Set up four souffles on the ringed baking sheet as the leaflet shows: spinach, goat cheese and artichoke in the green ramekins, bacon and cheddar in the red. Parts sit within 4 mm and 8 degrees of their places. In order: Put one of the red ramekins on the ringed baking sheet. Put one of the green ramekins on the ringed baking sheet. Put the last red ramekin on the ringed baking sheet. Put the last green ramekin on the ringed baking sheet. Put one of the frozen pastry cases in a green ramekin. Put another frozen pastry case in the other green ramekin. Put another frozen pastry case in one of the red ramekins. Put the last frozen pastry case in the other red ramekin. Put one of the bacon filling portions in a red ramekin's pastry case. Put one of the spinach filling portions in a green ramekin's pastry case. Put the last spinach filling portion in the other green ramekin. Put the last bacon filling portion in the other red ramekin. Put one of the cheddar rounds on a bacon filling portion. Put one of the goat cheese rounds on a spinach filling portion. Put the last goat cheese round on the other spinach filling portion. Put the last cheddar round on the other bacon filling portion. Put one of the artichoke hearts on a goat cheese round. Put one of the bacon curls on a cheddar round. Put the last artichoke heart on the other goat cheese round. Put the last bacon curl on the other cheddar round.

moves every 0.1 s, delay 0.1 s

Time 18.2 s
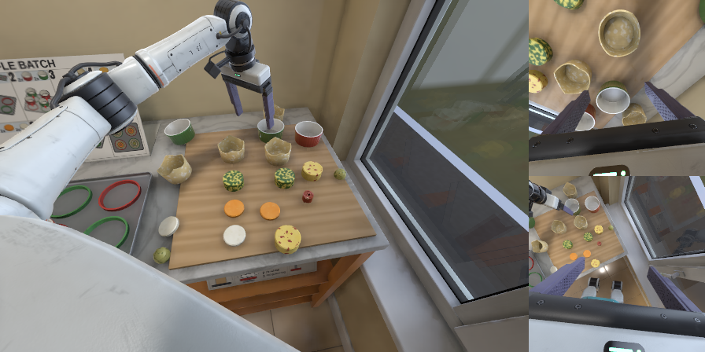C548 R545485290514594531591500458128e579466228 L501590395514597518419500558112e441542330 E525548

L530510525504498498500
L518515516504499499500
L507511509
hold
hold
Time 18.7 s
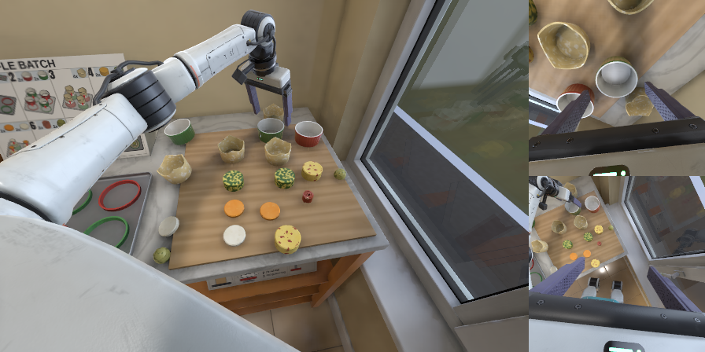C548 R545485291514594531591500458128e579466228 L510595403515596523418500557112e453542330 E525548

hold
hold
hold
L499500500
hold
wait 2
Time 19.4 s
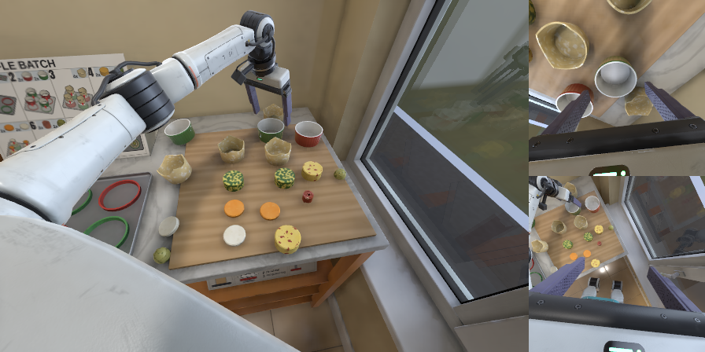C548 R545485291514594531591500458128e579467228 L510595403515596523418500557112e452542330 E525548

L500510501500499500494
L500520501
L500525500
L500522501
L499518501
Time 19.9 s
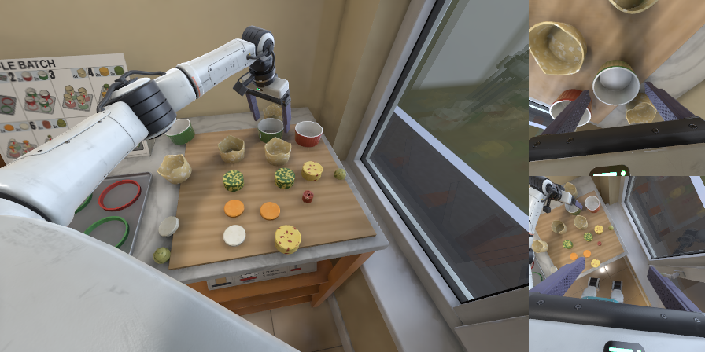C548 R545485291514594531591500458128e579467228 L510604403515596523417500556106e452547329 E525548

L500513500500500500479
L500507500
L500504500
hold
hold
L500490500499500500490
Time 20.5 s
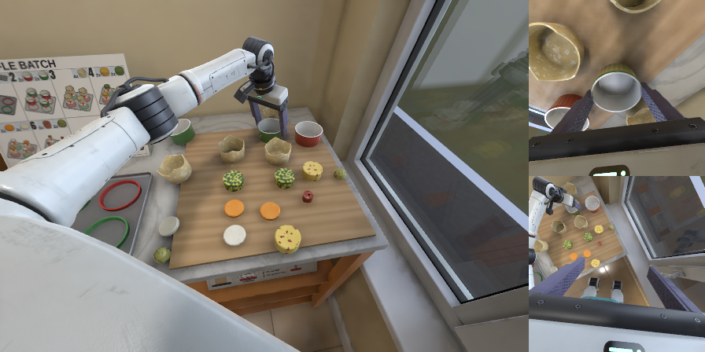C548 R545485290514594531591500458128e579467228 L510607403515596523417500556093e453548330 E525548

L500476500
L500461500
L498456497501501500500
L490460489500505500500
L480470480500510500500
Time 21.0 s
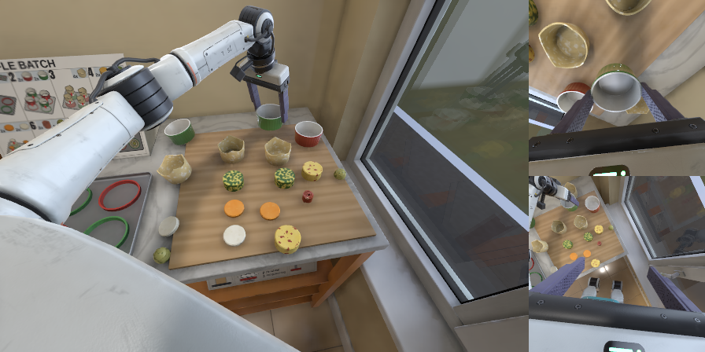C548 R545485291514594531591500458128e579467228 L508589401516596523419499559093e449540330 E525548

L470484471500514499500
L463495464499517499500
L460500461498518500500
L461500460498518501500
L461500460499518500500
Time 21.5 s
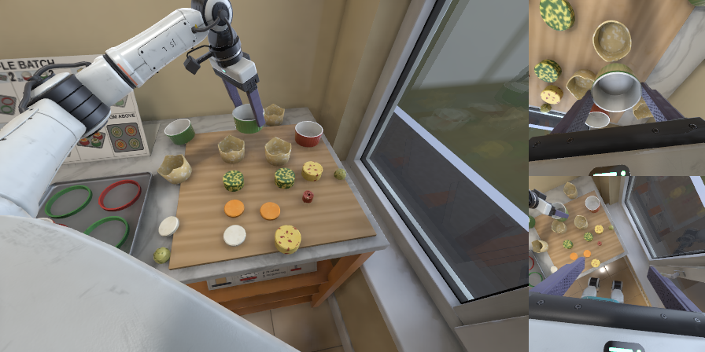C548 R545485291514594531591500458128e579467228 L489585382522596517440499580093e420544325 E525548

L461500460499519500500
L461500460498519500500
L461501460498518501500
L460500460499518500500
L460500460499519500500
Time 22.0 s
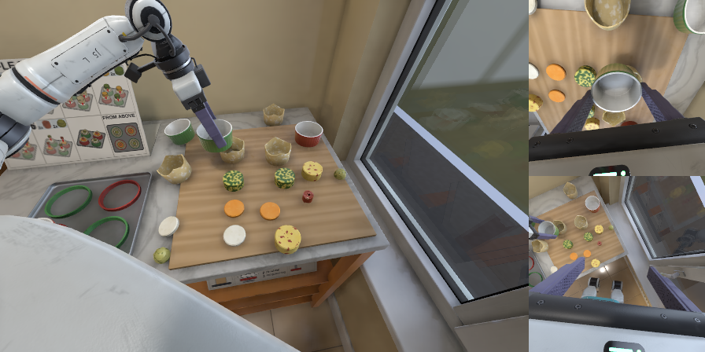C548 R545485291514594531591500458128e579467228 L468585361526596509471500596093e395543309 E525548

L460500461499519500500
L460500461499518500500
L460500460499518500500
L460500460499518501500
L460500460499518501500
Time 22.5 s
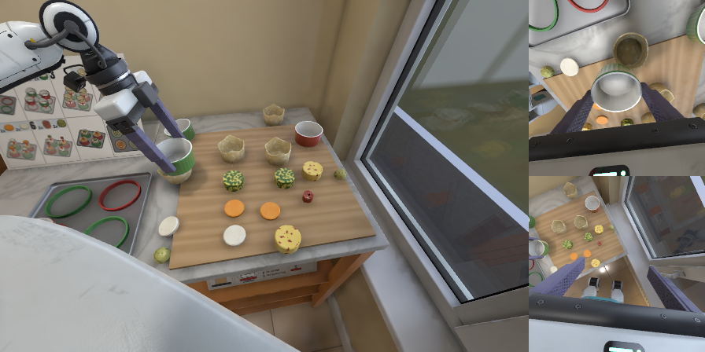C548 R545485291514594531591500458128e579467228 L446585339527596499505500600093e377534286 E525548

L460499461499519500500
L460500461499519500500e487481452
L460500461499518500500e491485453
L459500461499518501500e494488453
L459501461499518501500e497491455
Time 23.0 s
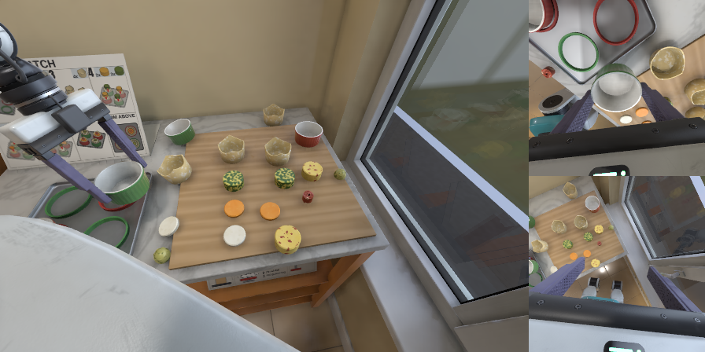C548 R545485291514594531591500458128e579467228 L424585318525596489539500592093e371524259 E525548

L463508464499517500500
L468516469499515500500
L479522480500509501500
L490522491500504501500
L496513497
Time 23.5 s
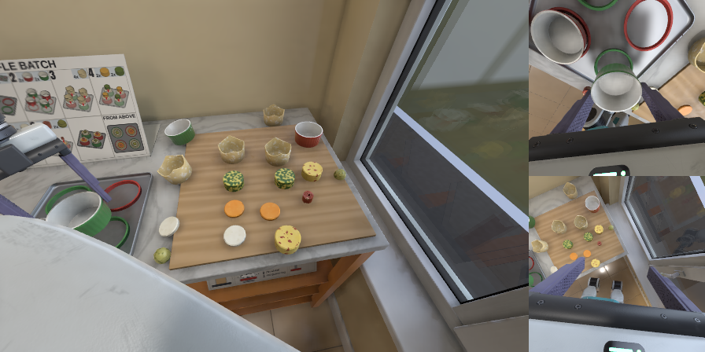C548 R545486291514594531591500458128e579467228 L411594304522596484558500582093e372522244 E525548

L499504500
L500500500
hold
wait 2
L500511500
L501522501
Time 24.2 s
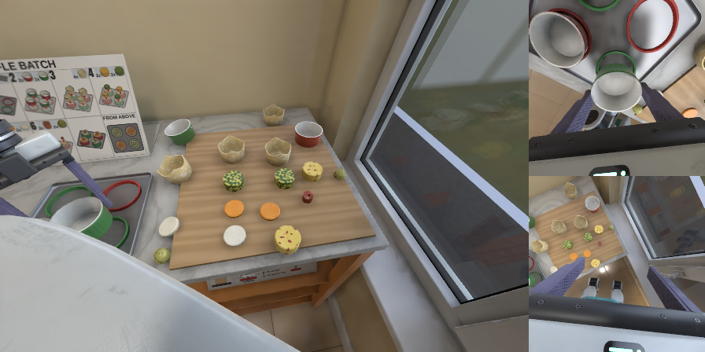C548 R545486291514594531591500458128e579467228 L410596304522596484558501582093e372522245 E525548

L501525501500500499500
L500523500e499505503
L500518500
L500512500501500500514
L500506500501500500509
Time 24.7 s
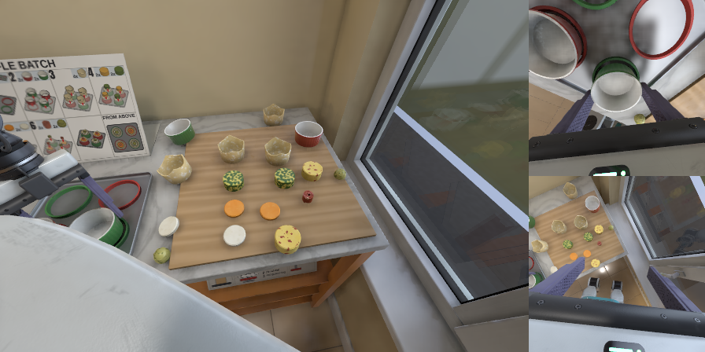C548 R545485290514594531591500458128e579467228 L411608304523596484558500582093e371523247 E525548

hold
hold
hold
hold
hold
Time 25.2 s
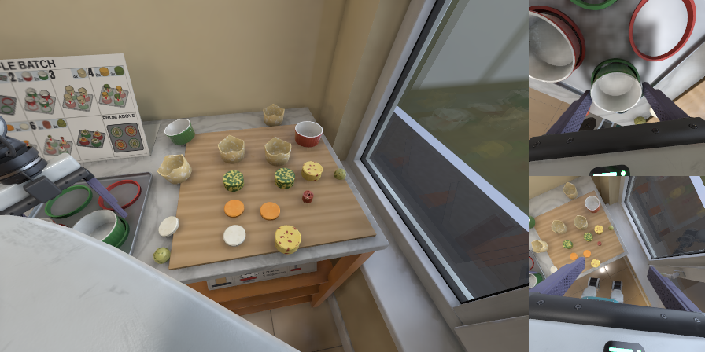C548 R545485291514594531591500458128e579467228 L411608304523596485558499582102e371523247 E525548

hold
L500486500
L500472500
L502463503500500501500
L506462509501500501510
L515473523502501503500
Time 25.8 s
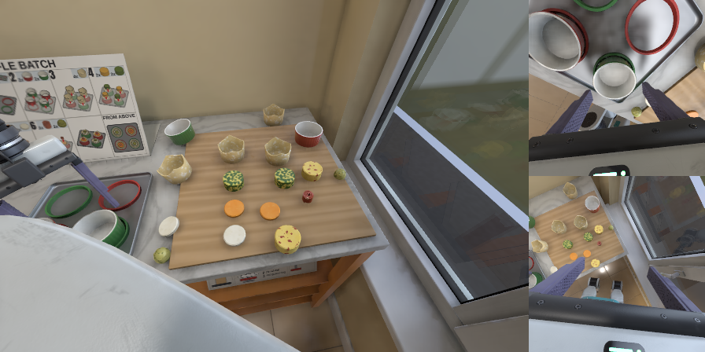C548 R545485290514594531591500458128e579467228 L412594306522597486558499582102e371522246 E525548

L524486537503502505500e498511548
L529495545503502506500
L530499547504502505500
L530501546505502505500
L530500546506502506500
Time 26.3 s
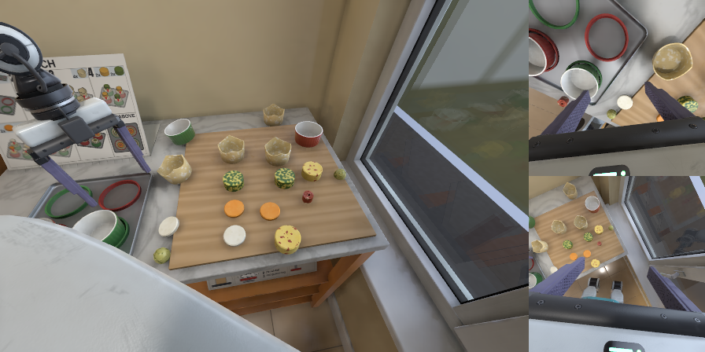C548 R545486291514594531591500458128e579467228 L426590329511599491561500579112e373530276 E525548

L530500546506502506500
L530501546505502506500
L530500546506502506500
L530500546506502506500e537516546
L530500547506502506500
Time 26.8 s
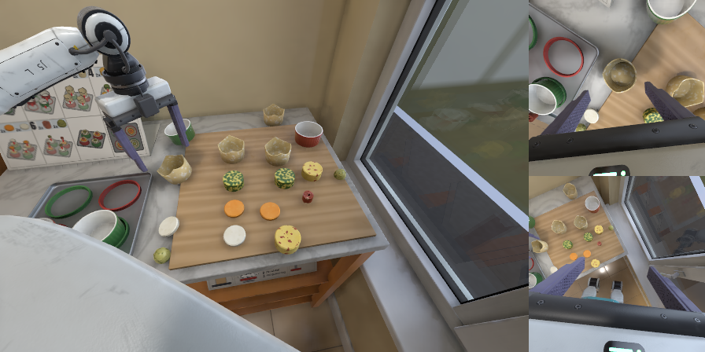C548 R545485291514594531591500458128e579467228 L443590355500600500564500577112e390542305 E525548

L529500547506502506500
L529500546506502506500
L529499547507502506500
L529499547507502506500
L529500548506503506500
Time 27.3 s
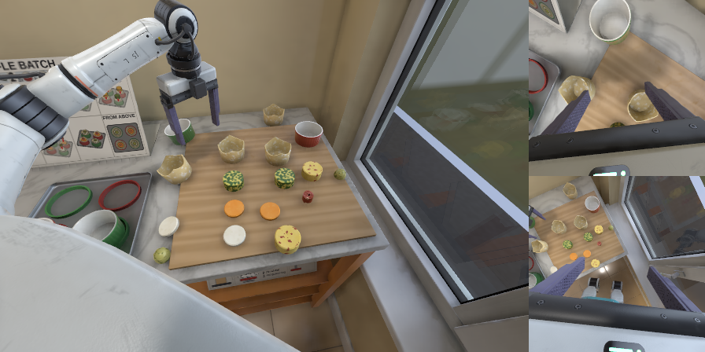C548 R545485290514594531591500458128e579467228 L459590380489599509566500575112e415544323 E525548

L529500547506503506500
L528499545507502506500
L522499538506502505500
L515499528505502503500
L507499515
